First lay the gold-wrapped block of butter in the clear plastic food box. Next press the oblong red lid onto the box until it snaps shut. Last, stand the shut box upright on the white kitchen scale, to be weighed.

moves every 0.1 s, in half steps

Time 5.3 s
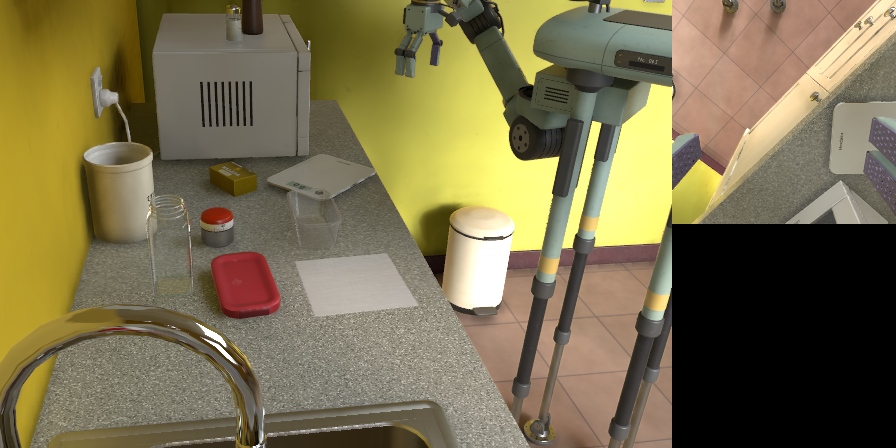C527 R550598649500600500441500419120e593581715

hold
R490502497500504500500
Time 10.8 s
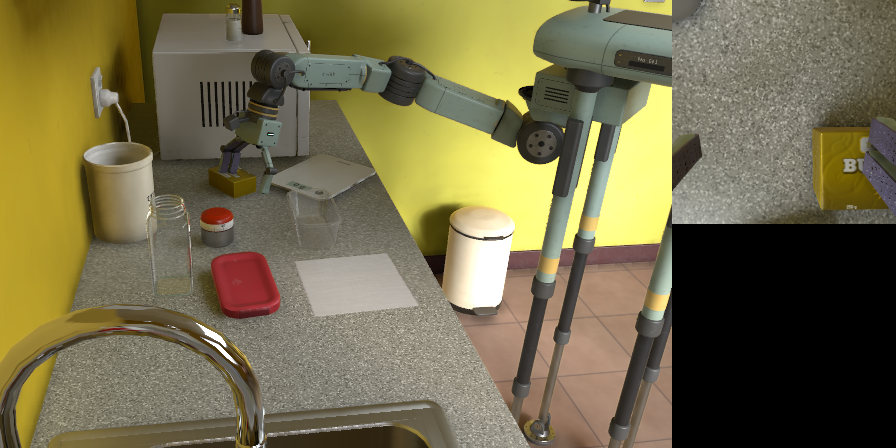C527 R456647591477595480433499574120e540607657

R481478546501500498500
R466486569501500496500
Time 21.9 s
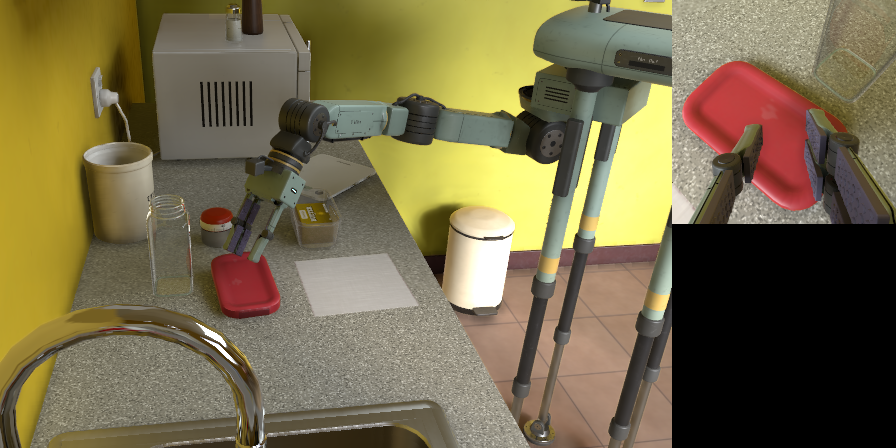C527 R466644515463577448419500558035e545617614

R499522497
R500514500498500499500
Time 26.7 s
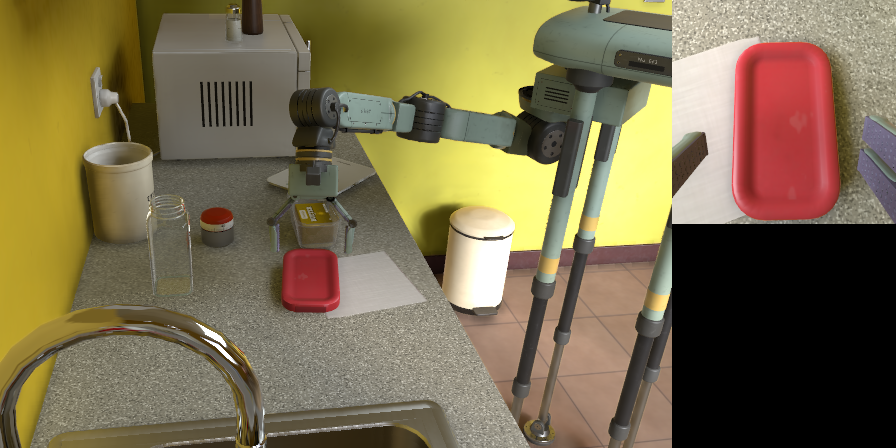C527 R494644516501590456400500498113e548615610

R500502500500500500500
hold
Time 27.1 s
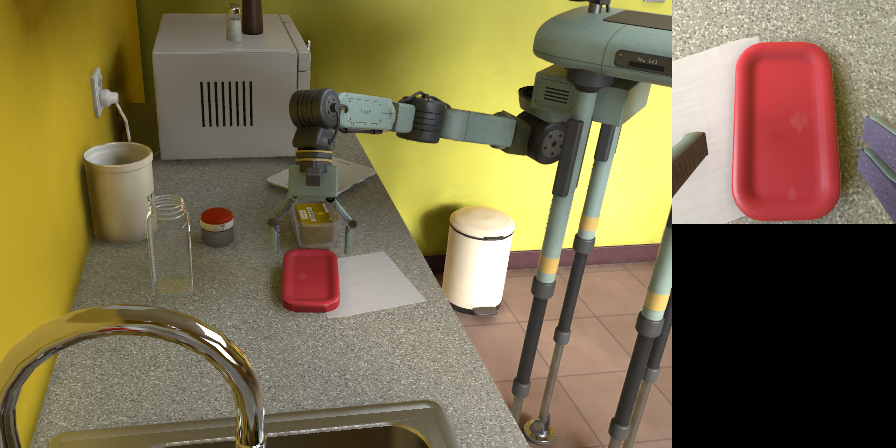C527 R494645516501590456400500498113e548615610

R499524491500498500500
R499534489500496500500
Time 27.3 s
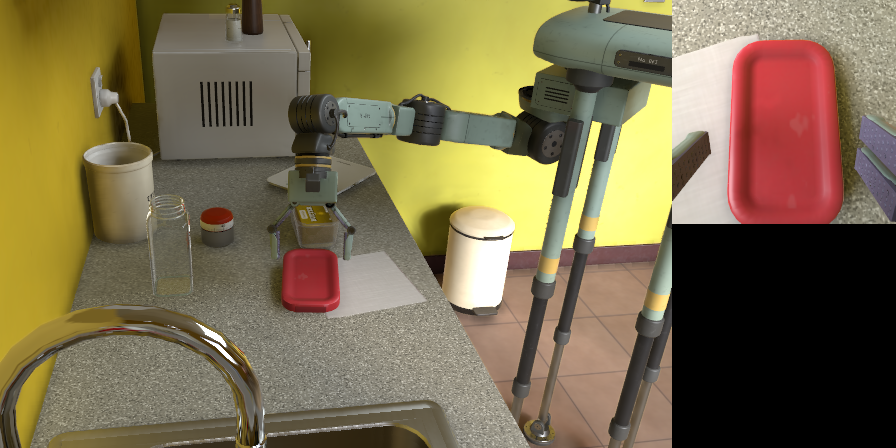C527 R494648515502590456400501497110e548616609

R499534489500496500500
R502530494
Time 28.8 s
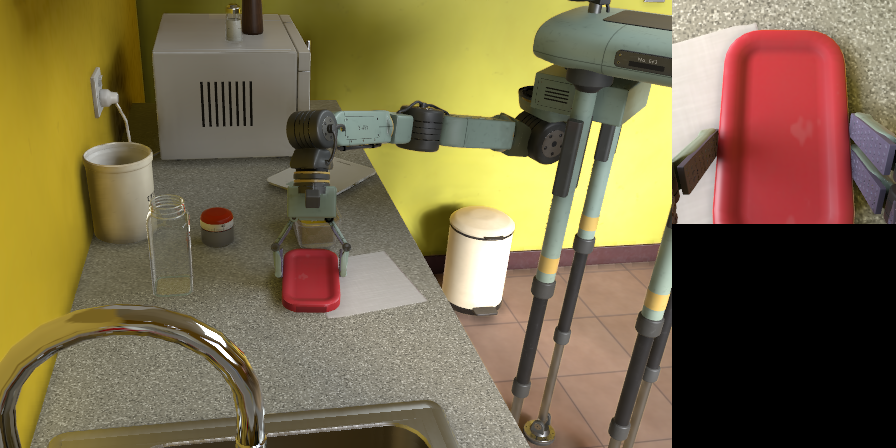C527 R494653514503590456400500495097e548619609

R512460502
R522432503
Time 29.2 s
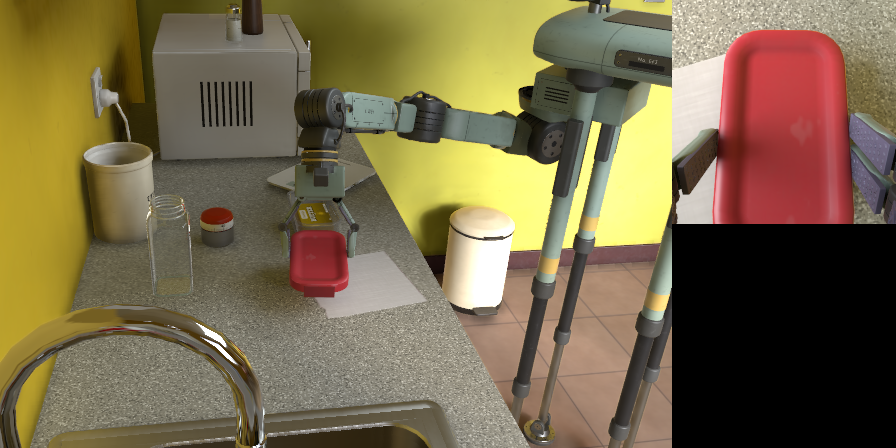C527 R498642514502590456400500495097e549613610

R518422541497496501500
R503454570495494503500
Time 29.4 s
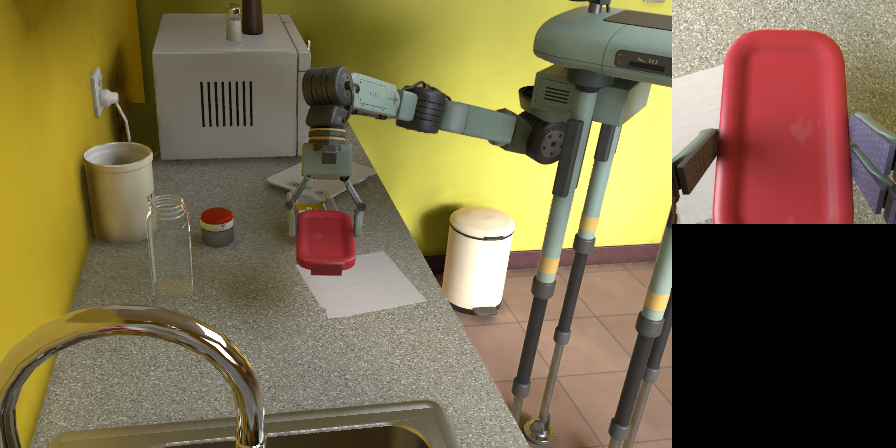C527 R500633518502590456400499494097e547610615

R490482591493490502500
R482502603493488502500
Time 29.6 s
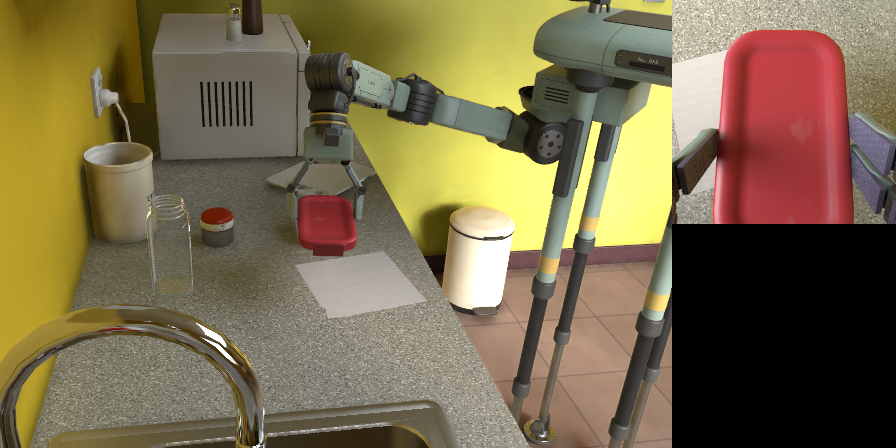C527 R499631527502589454400497491097e543610627

R479504605493488502500
R481504605492488504500
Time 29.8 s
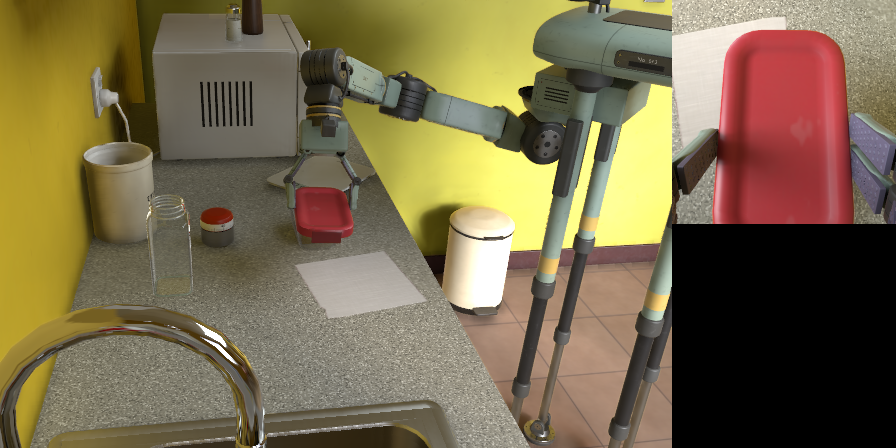C527 R497631537502587452401495487097e540612638

R481504605492488504500
R484506596495490503500
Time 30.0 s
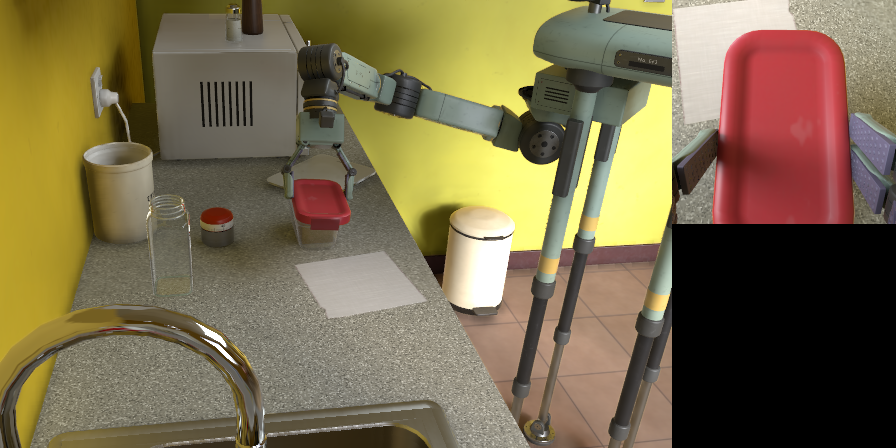C527 R496631548502586449402493483097e538614650

R487510580496492501500
R493512561
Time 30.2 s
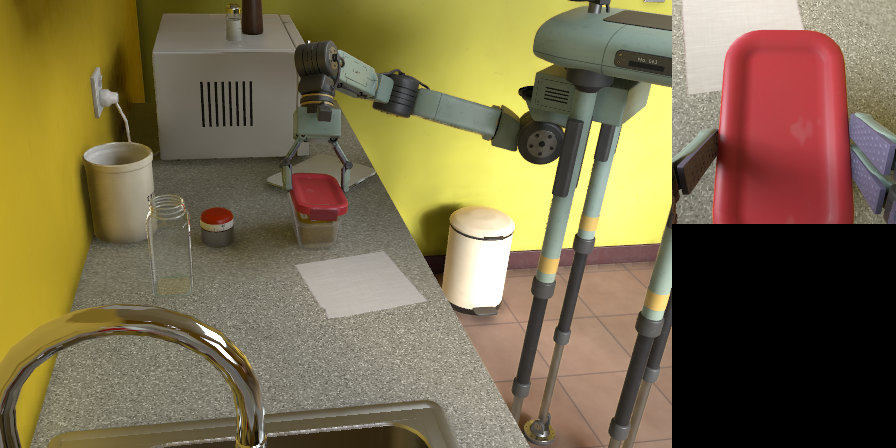C527 R494632557503585448402492481097e538616658

R494512544
R498508525500498500500
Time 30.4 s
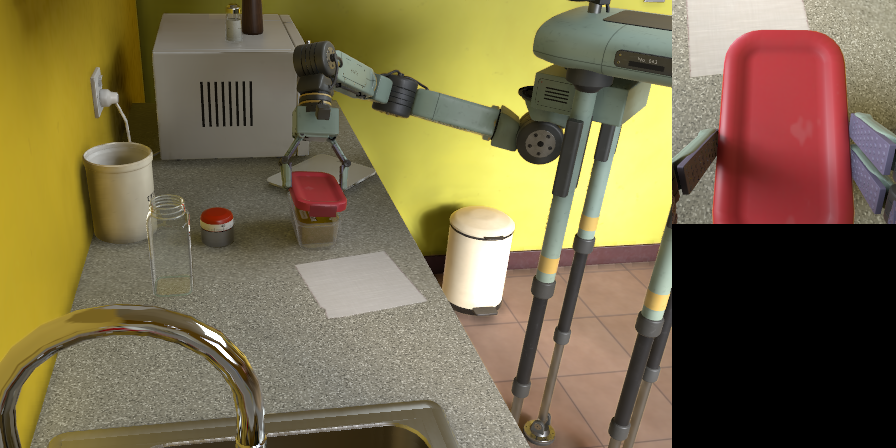C527 R494633562504585447402492480097e538618662

hold
hold
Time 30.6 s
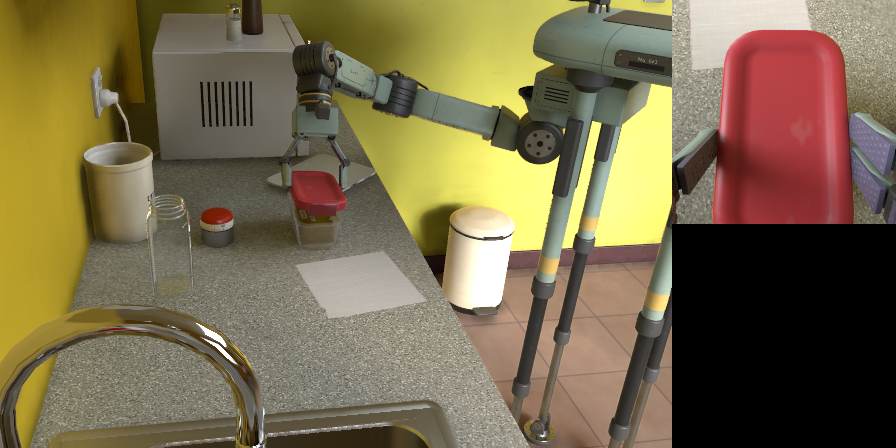C527 R494634563504585447402492479097e538618664

hold
hold
R500512500
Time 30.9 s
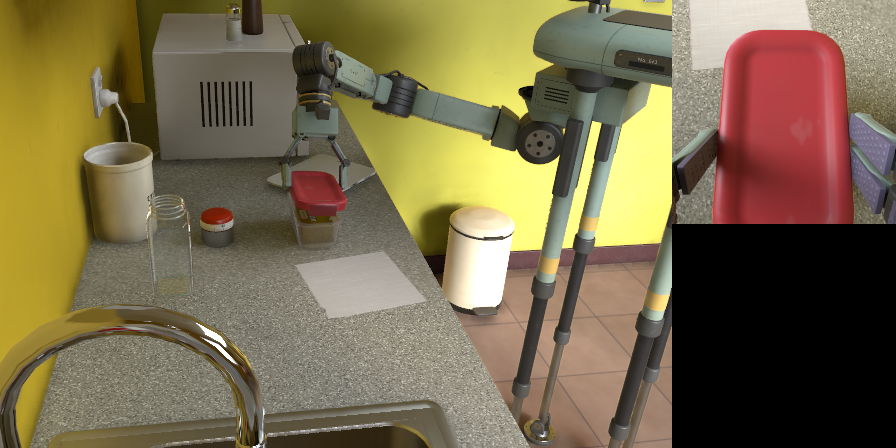C527 R494634563504585447402492479097e538618663

R500522500502500501500
R500528500
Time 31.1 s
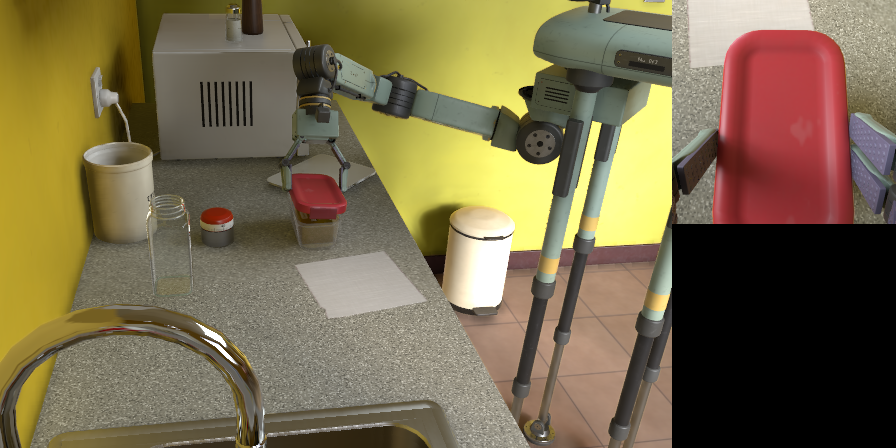C527 R494636563504585448403492479097e538619664

R498526499
R494516500
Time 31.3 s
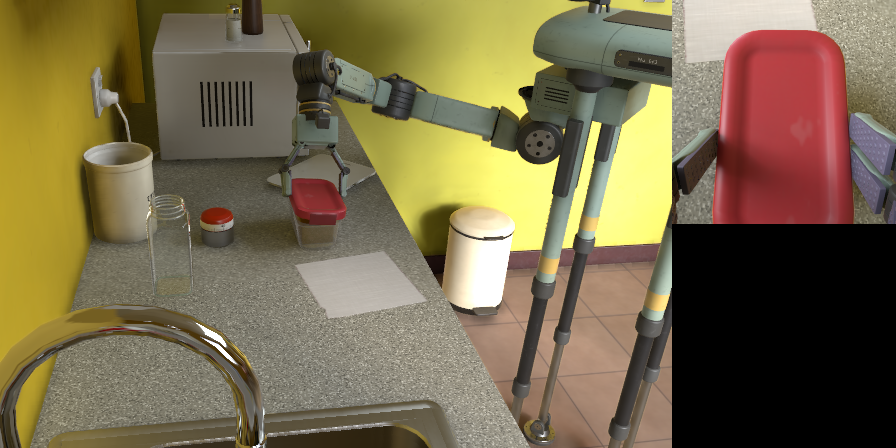C527 R494638563504585448403492479097e538621664

R490508499501500498500
R490504497501500490500
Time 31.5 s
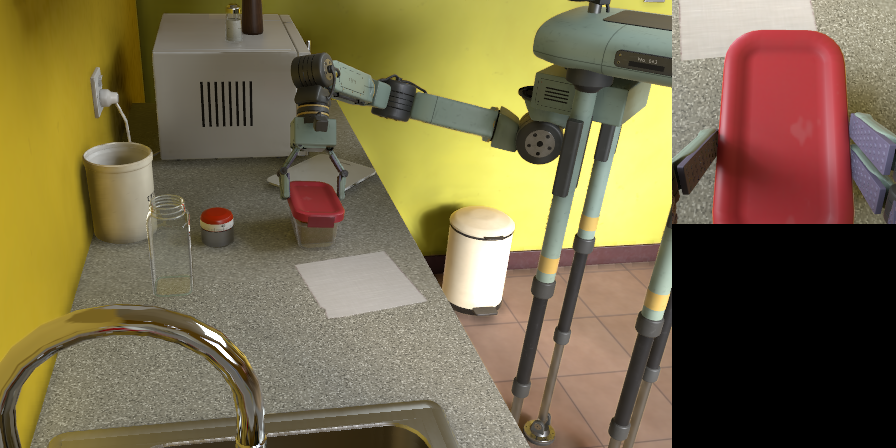C527 R493639563504585448402492479097e537621664

R495506496503500484500
R499504496504500489500
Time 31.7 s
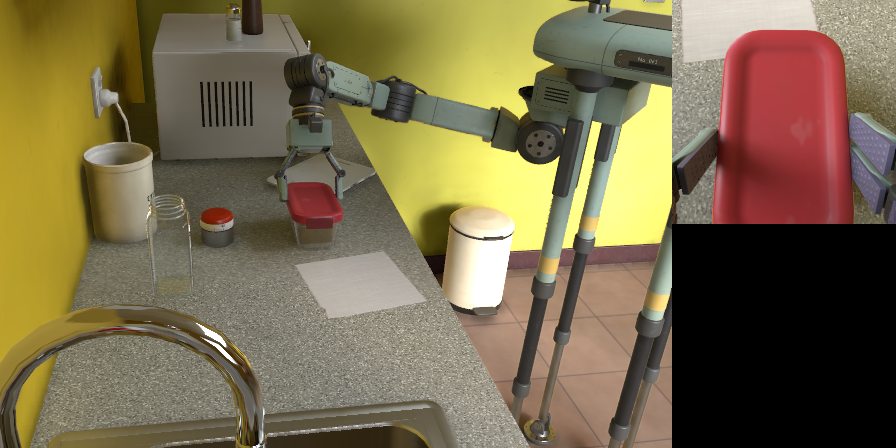C527 R492640562509585449402498479097e537621661

R501502492
R502502492504500501500
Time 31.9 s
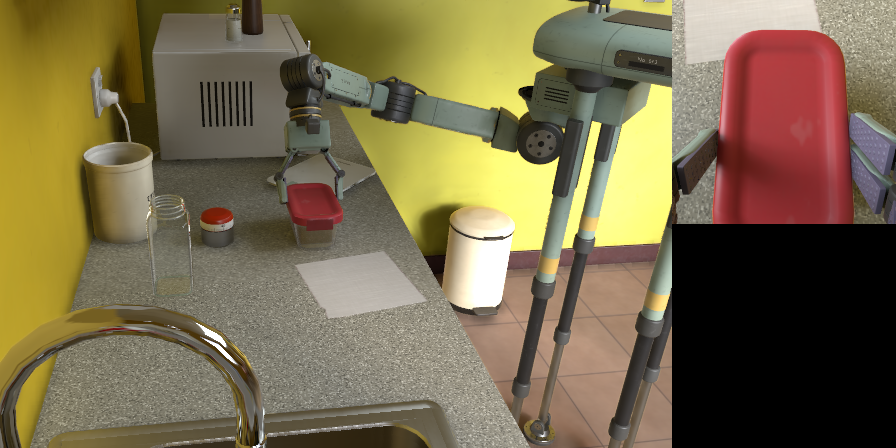C527 R492640562511586450402500479097e537621659

R501504496504500501500
R501504498504500499500
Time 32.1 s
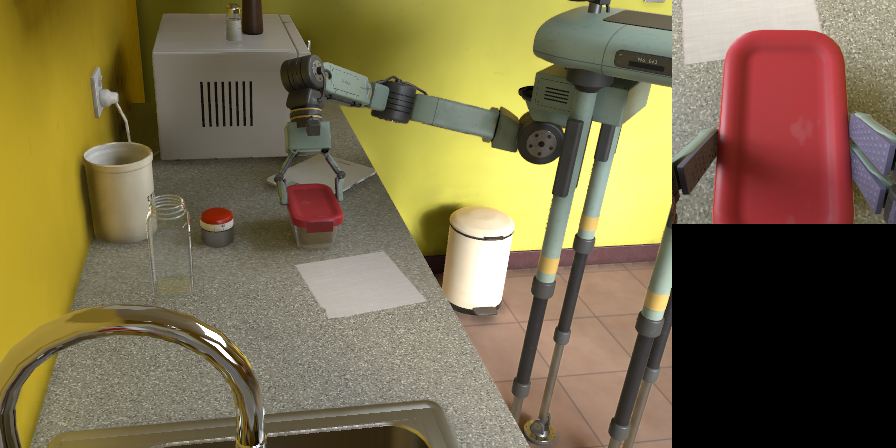C527 R492641561511587451402500479097e537620658

R500504500
R500504500502500501500
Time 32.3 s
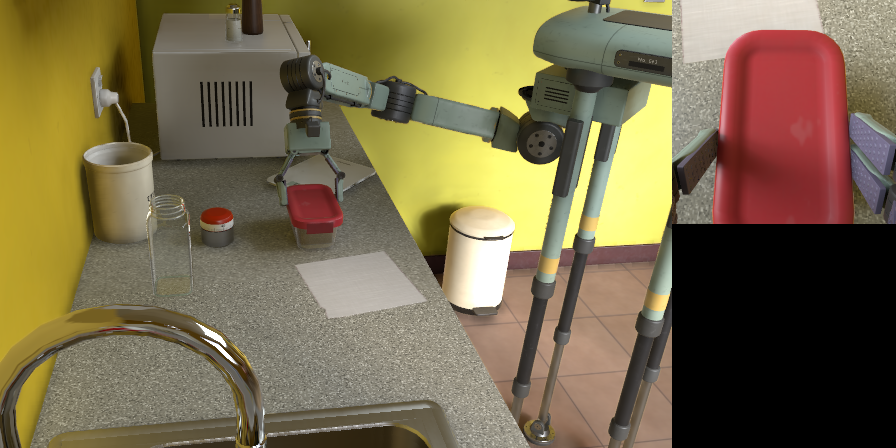C527 R492641561511587452402501479097e537620658

R500502500
hold
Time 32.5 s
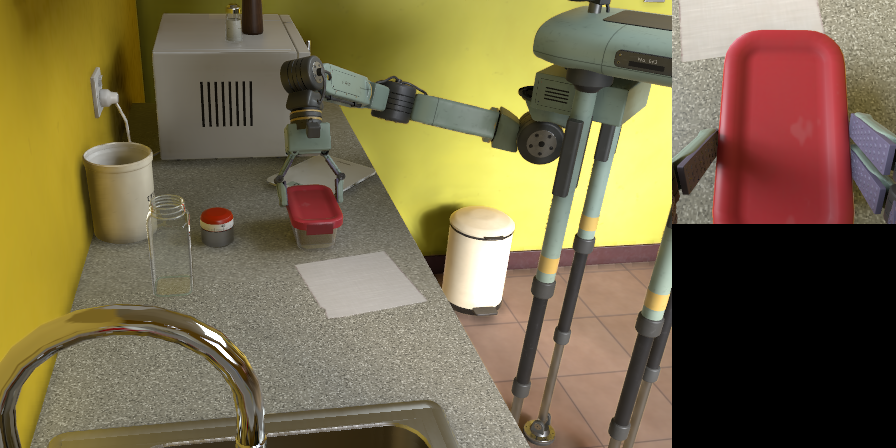C527 R492641561510587452402500479097e537620658

hold
R500500500500500500510
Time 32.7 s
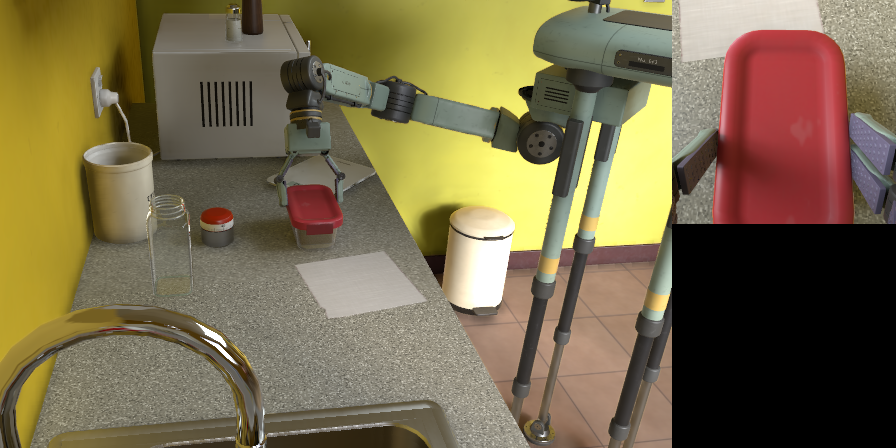C527 R492641561510587452402500479097e537620658

hold
hold
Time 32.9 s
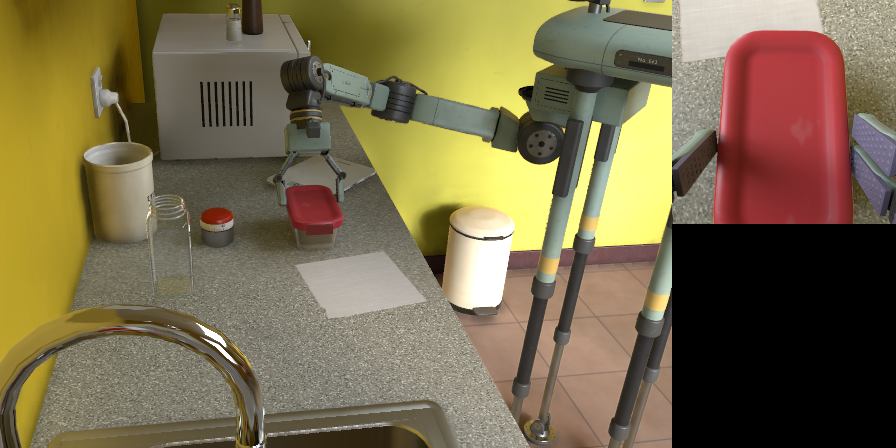C527 R492641561510587452402500479105e537620658

hold
hold
hold
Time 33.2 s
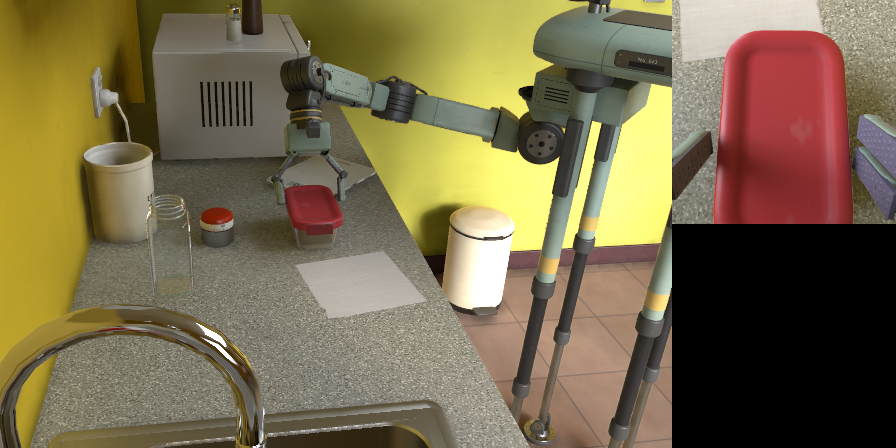C527 R492641561510587452402500479107e537620658

R500494500504500501500
R500486500512500502500
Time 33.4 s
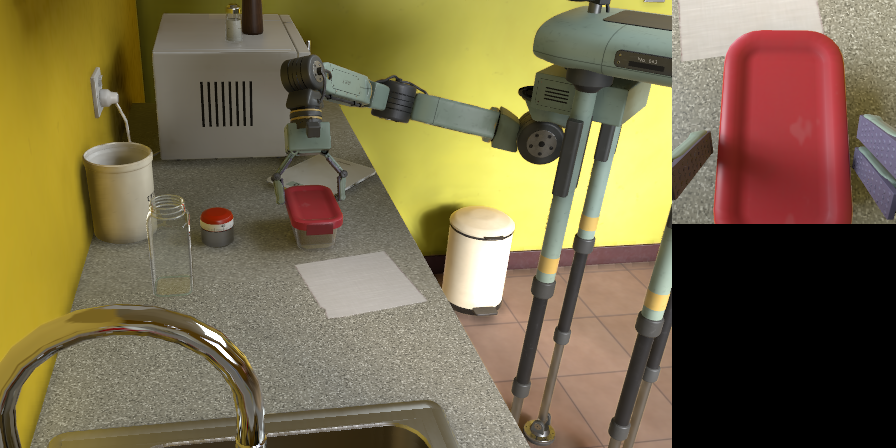C527 R492641561510588454402500479107e537620657

R500476500520500504500
R499468502527500507500
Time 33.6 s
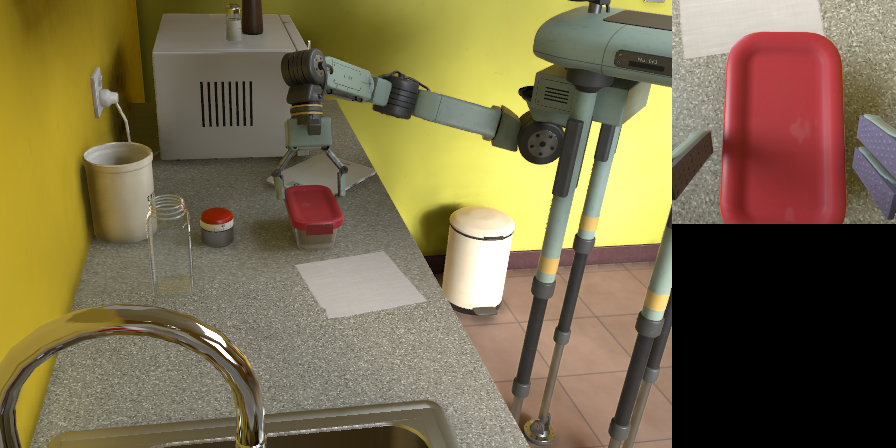C527 R492638561509592461402501479107e538616654

R500470500529500507460
R501480496529500507460
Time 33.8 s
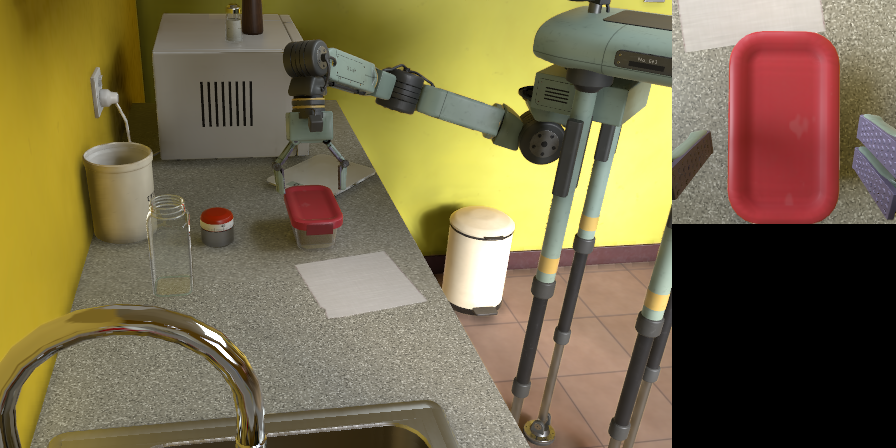C527 R492635561507595471402500479106e539610648

R502494494527500507460
R502500494525500506460
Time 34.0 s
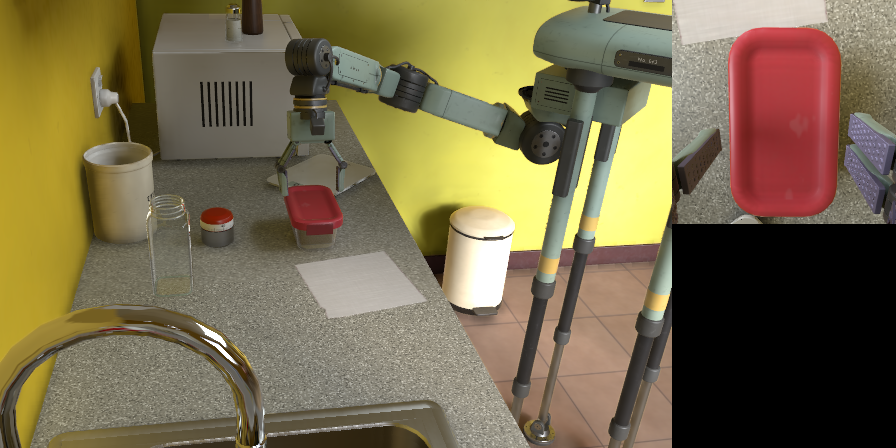C527 R492635561505598480402500479093e541607642

R502502492523500505460
R502502492523500505460
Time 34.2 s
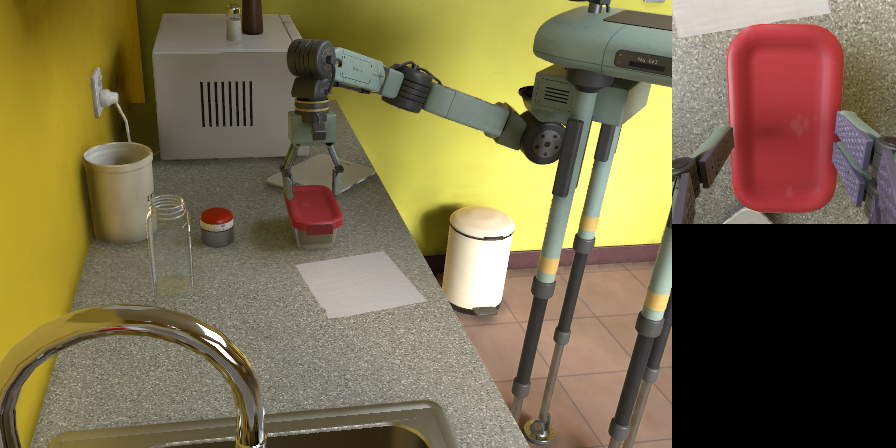C527 R493635560503599488402500479075e542605636

R501502492523500505460
R502500494520500504500
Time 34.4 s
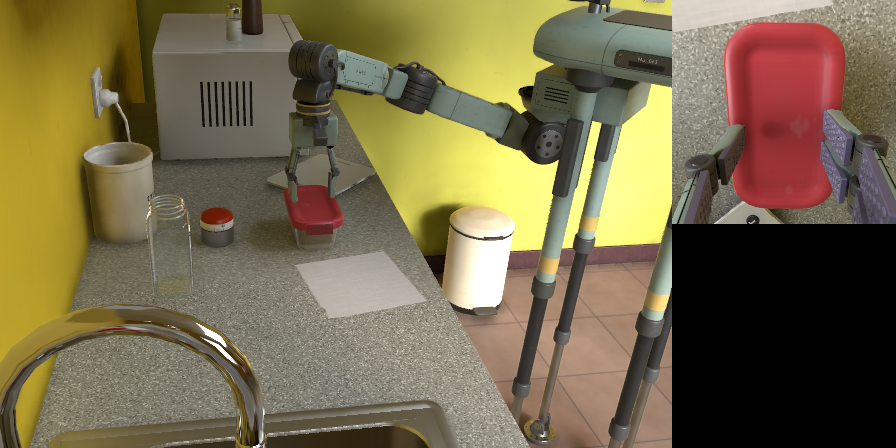C527 R493635559501600496402500479057e544604631

R501500496513500504500
hold
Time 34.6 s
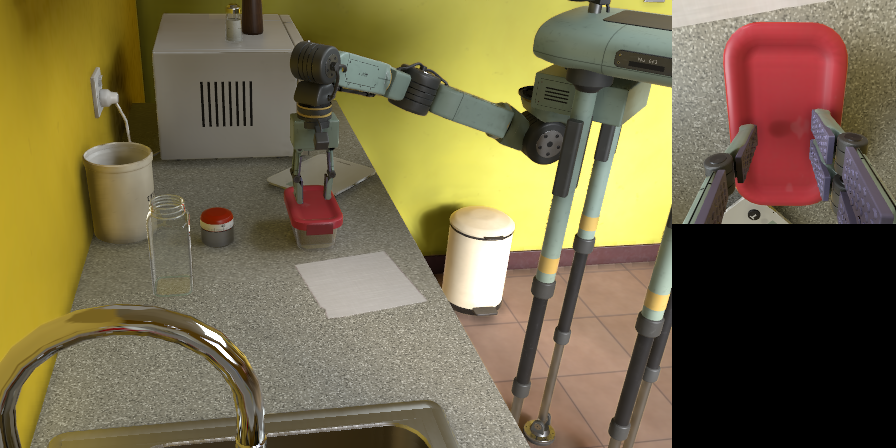C527 R493635559500600500402500479039e545603627

R500500500502500501500
hold
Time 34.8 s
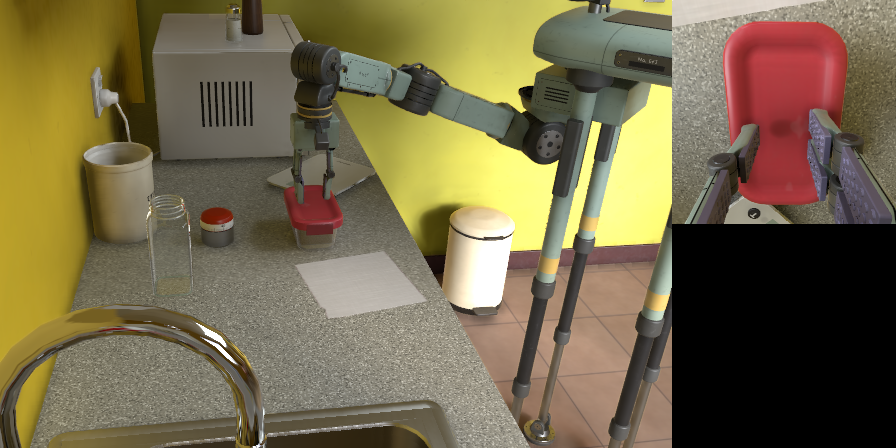C527 R493635559500600500402500479039e545603626

R500500500500500500495
hold
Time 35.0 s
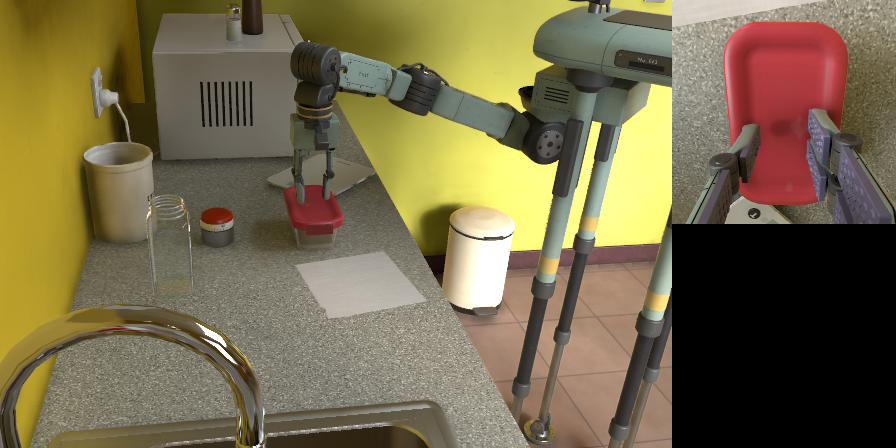C527 R493635559500600500402500479036e545603626

hold
hold
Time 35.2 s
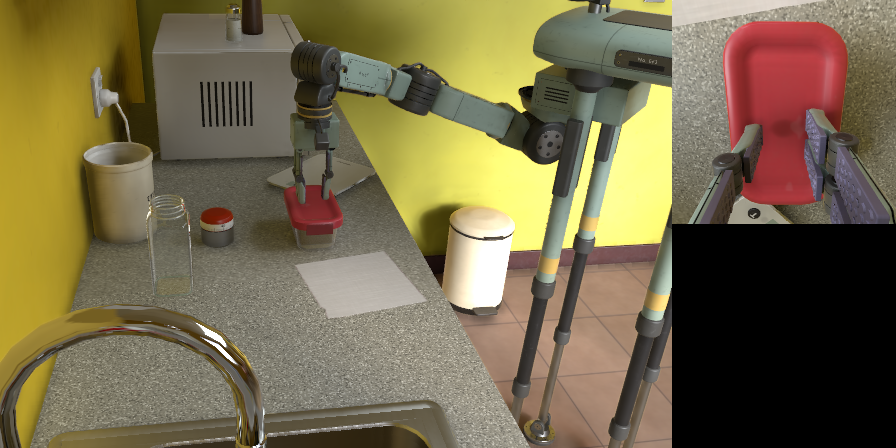C527 R493635559500600500402500479035e545603626

R500506500
R500516500
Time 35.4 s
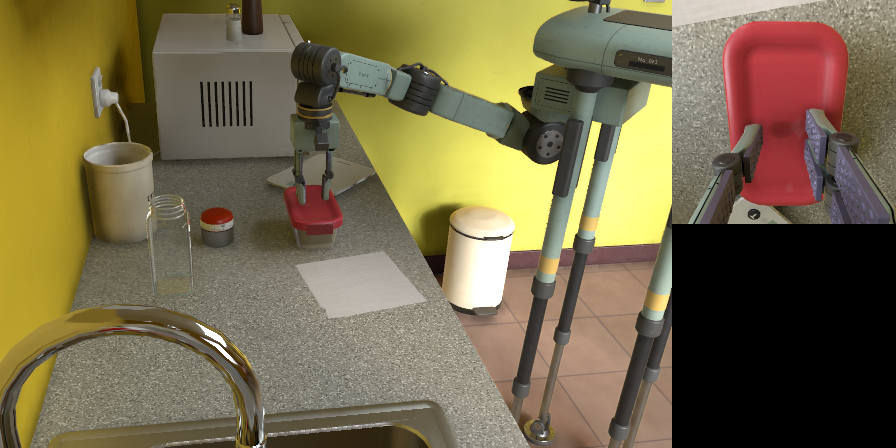C527 R493636559500600500402500479035e545603627

R500522500
R500522500
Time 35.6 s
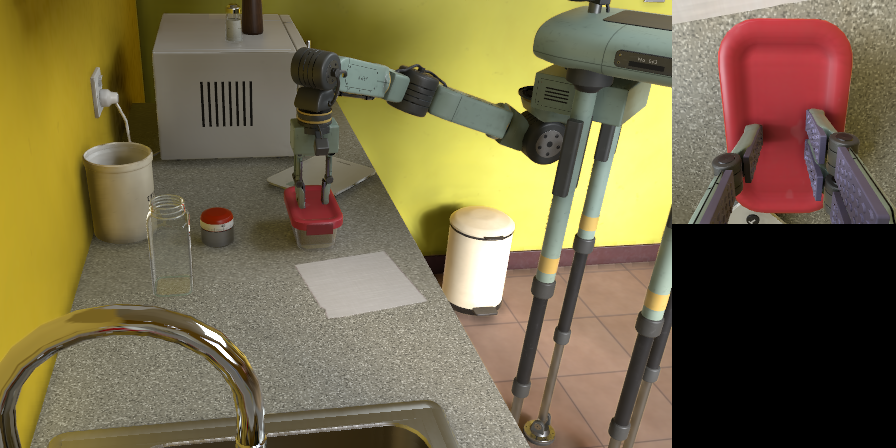C527 R493638559500600500402500479035e544604628

R500518500
R500522500
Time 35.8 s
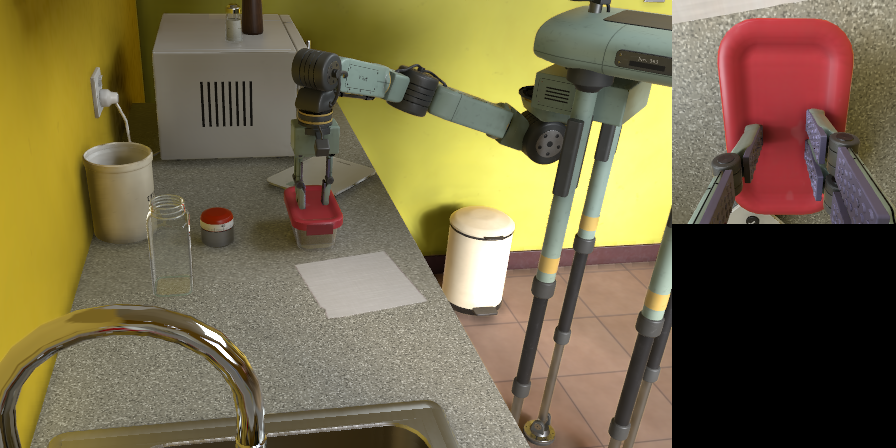C527 R493638559499600500402499479035e544605628

R498530499
R498536499
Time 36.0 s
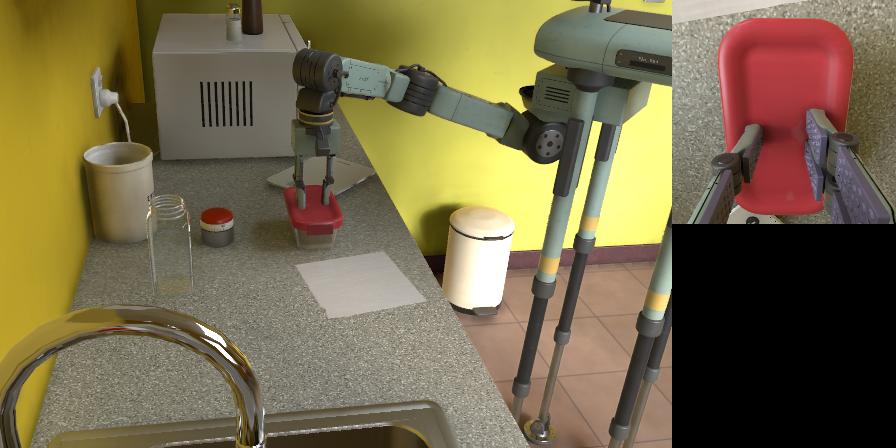C527 R493638559499600499402499479035e544605629

R498540499
hold
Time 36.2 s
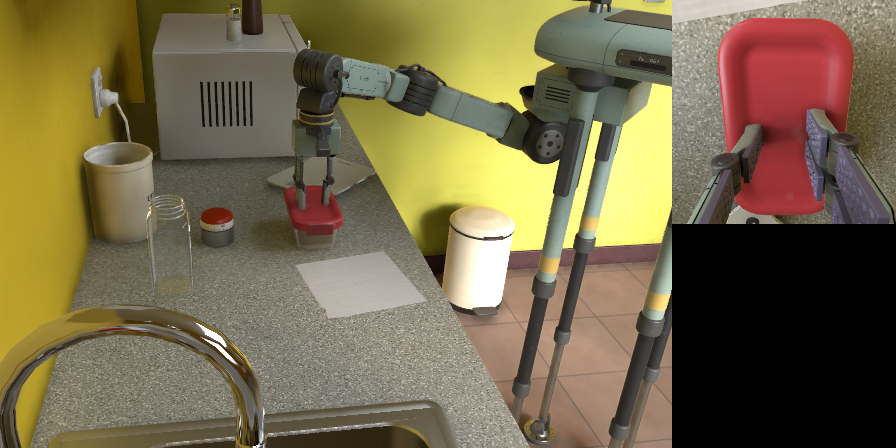C527 R493638559499600499402498479035e544605629

hold
hold
R498520499503500497504
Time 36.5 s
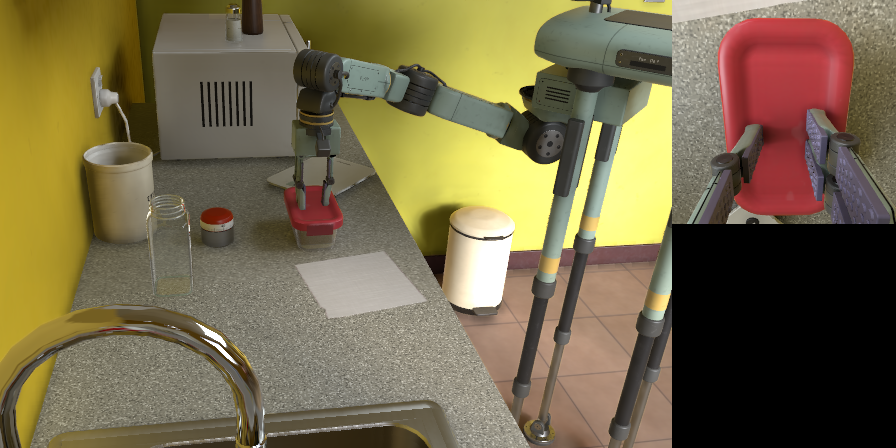C527 R493638559499600499402499479035e544605629

R498504499
R498492499
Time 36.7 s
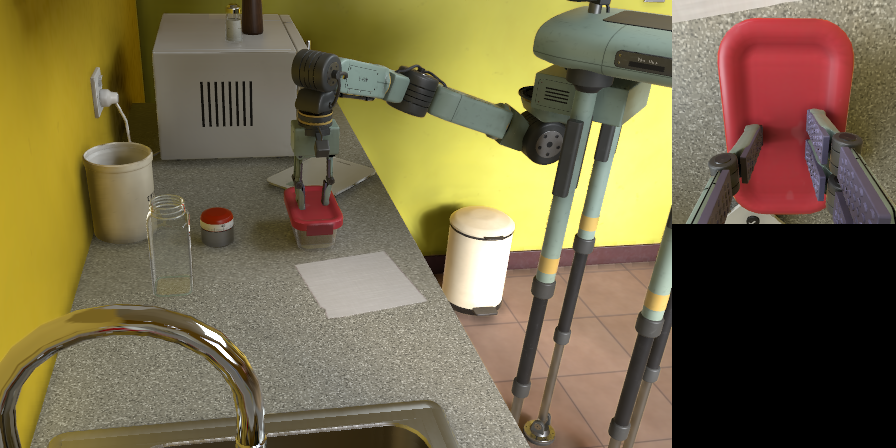C527 R493638559500600501402500479040e544605628

R498484499
R501484498
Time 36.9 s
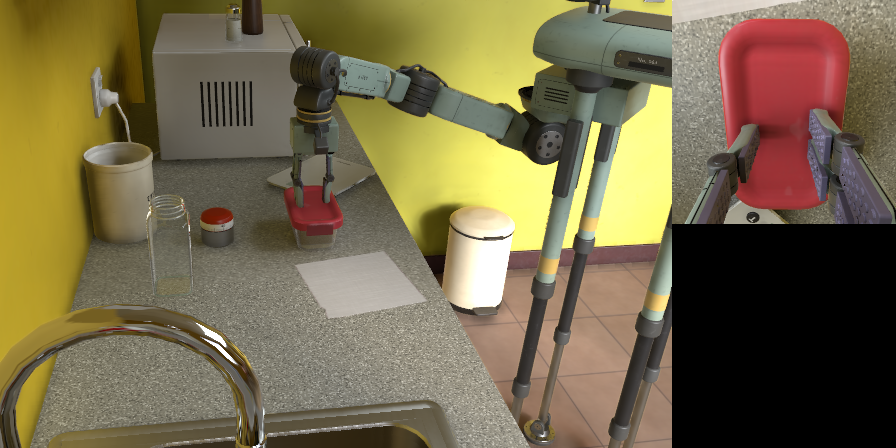C527 R493636559500600501402500479040e545604627

R503492499500500500540
R500498500500500500540
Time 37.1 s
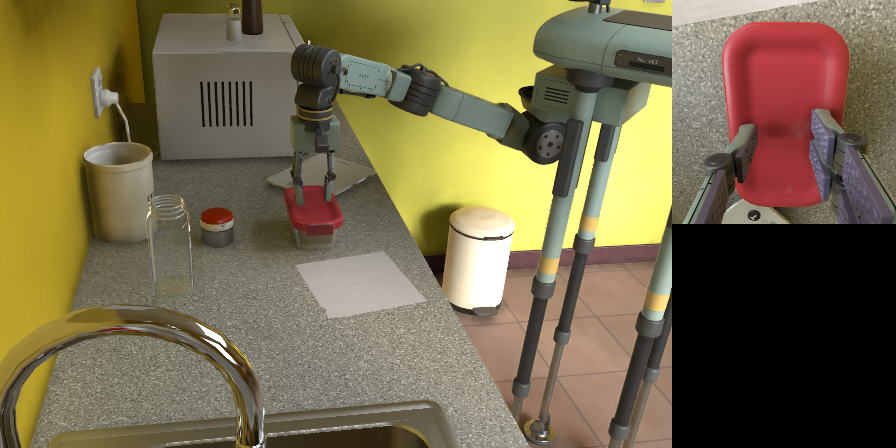C527 R493636559500600501402500479046e545604626

R499500502500500500540
R500500500500500500540
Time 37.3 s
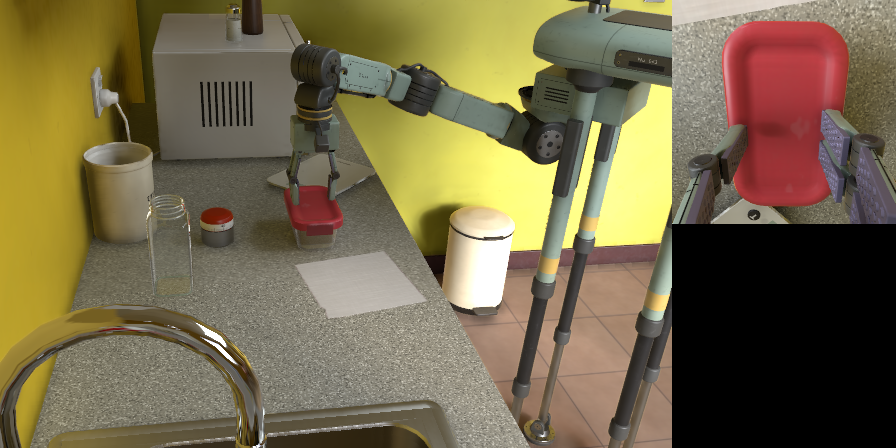C527 R493636559500600501402500479063e545604626

R500500500500500500540
R498500499500500500540
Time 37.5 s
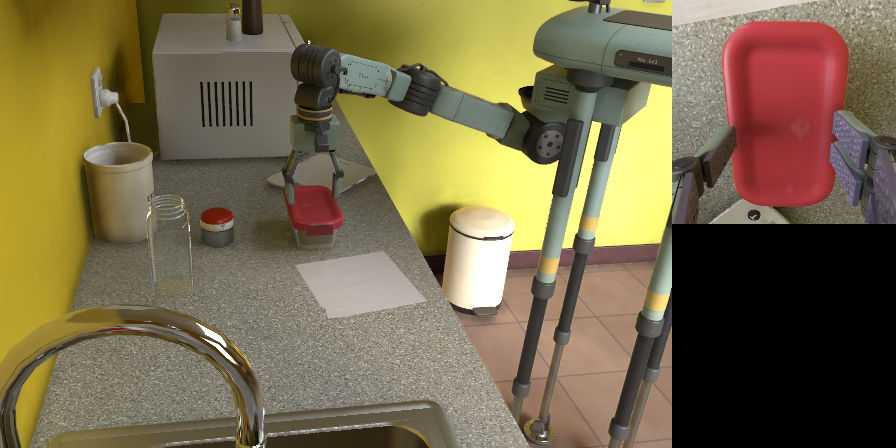C527 R493636559500600501402500479080e545604626

R500500500500500500537
hold
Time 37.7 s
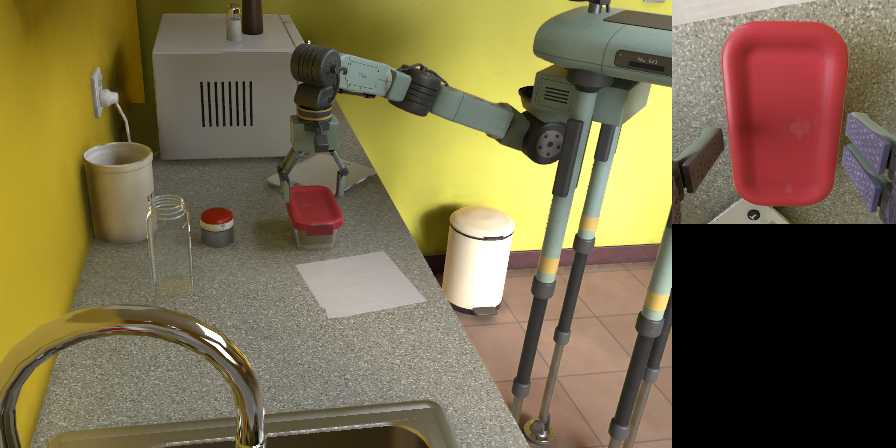C527 R493636559500600501402500479098e545604626

hold
hold
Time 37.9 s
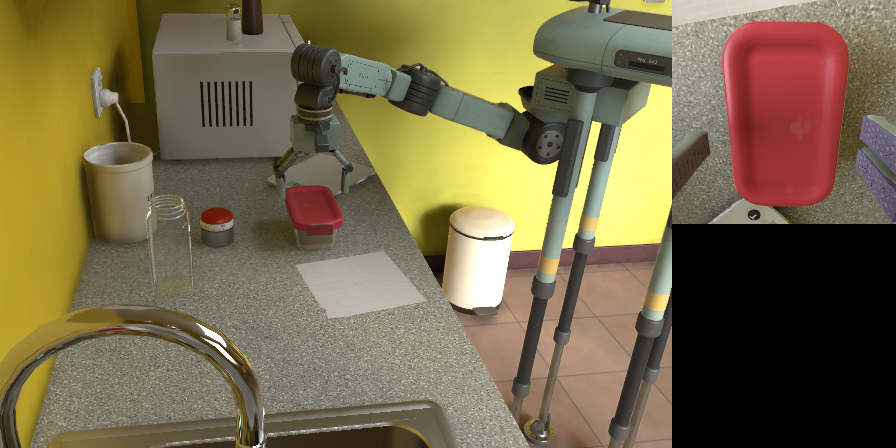C527 R493636559500600501402500479113e545604626

hold
hold
R500502500
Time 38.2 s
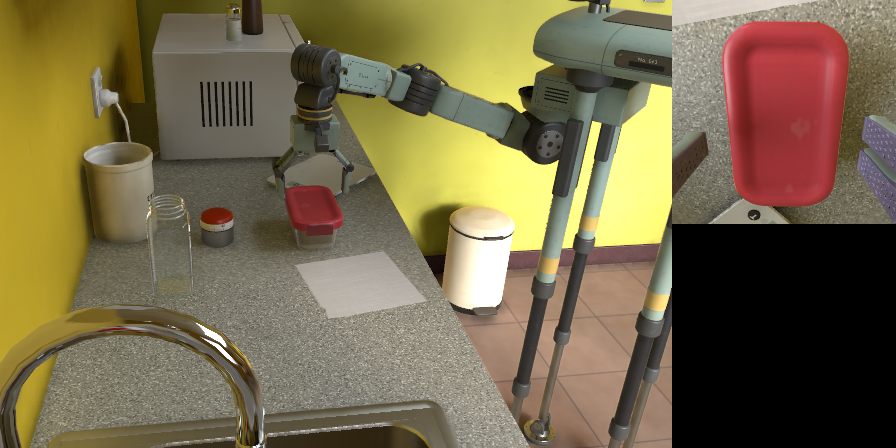C527 R493636559500600501402500479113e545604626

R500514500
R498530499
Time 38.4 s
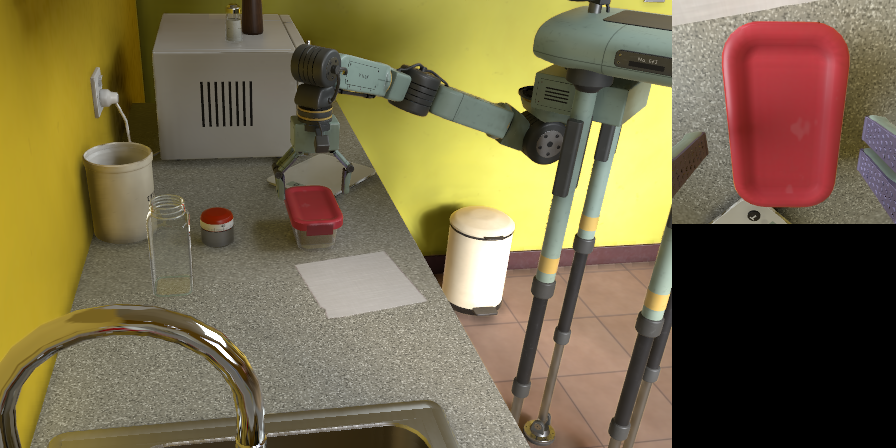C527 R493637559500600501402500479113e545604627

R498542499
R500546500
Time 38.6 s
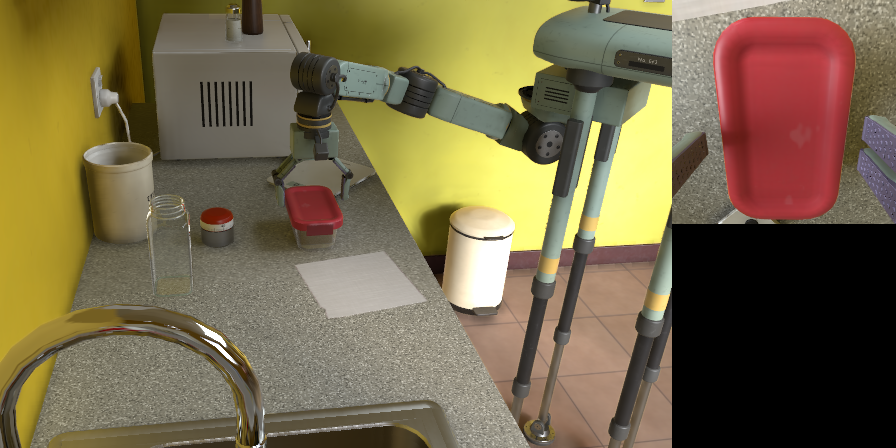C527 R493641559500600501402500479113e544606628

R502542501
R499532502
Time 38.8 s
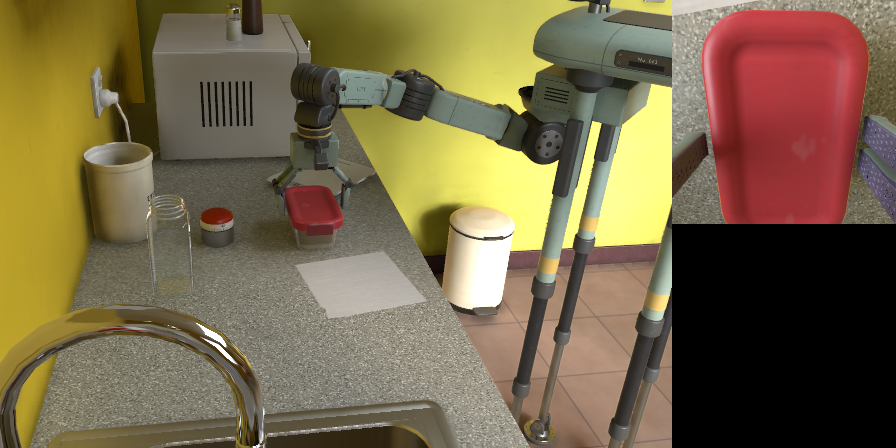C527 R493645559500600501402500479113e542608630

R500518500
R500506500
